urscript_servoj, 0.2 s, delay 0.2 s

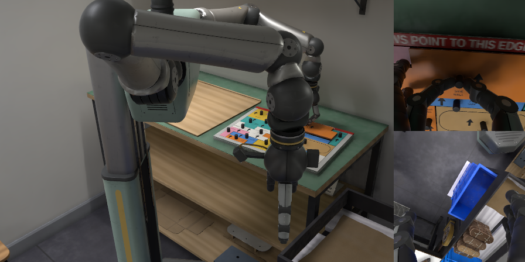R joints 3 126 -6 114 -72 32 27, 383 -500 339, 0 0 -100, 0 100 0, 126, tips 0 -75 145, 23 74 147, 0 74 147, -23 74 147. L joints 83 61 -104 84 -70 0 -98, 512 438 48, -3 -2 -100, 85 -53 -1, 7, tips 0 13 144, 23 -77 145, 0 -11 146, -23 -78 145. Torso joints 798. Base. Camera 342 -1166 873, -16 86 -48, 99 15 -5
servoj([0.0566, 2.2013, -0.0971, 1.9963, -1.2544, 0.5557, 0.4668]) # right
rq_move(0) # right
set_thumb([0.000, -0.075, 0.145]) # right
set_index([0.023, 0.074, 0.147]) # right
set_middle([0.000, 0.074, 0.147]) # right
set_ring([-0.023, 0.074, 0.147]) # right
servoj([1.4443, 1.0560, -1.8178, 1.4686, -1.2230, -0.0009, -1.7094]) # left
rq_move(240) # left
set_thumb([0.000, 0.013, 0.144]) # left
set_index([0.023, -0.077, 0.145]) # left
set_middle([0.000, -0.011, 0.146]) # left
set_ring([-0.023, -0.078, 0.145]) # left
set_torso([0.798])
set_base([0.000, 0.000, 0.0000])

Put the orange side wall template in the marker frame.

servoj([1.4337, 1.0519, -1.8197, 1.4601, -1.2107, -0.0023, -1.7132]) # left
rq_move(255) # left
set_thumb([0.000, -0.008, 0.133]) # left
set_middle([0.000, 0.020, 0.127]) # left
set_base([0.000, 0.000, -0.0005])
